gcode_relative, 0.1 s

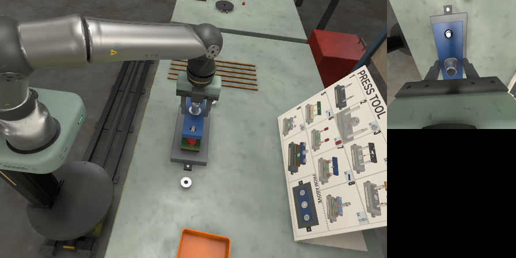R 570 28 123, 0 0 -100, 100 0 0, 56. Base. Camera 558 -449 649, 2 61 -79, 99 9 9

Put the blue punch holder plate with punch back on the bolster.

G91 G1 X0.0 Y-0.1 Z-3.4 A0.0 B0.0 C0.0 S45.8
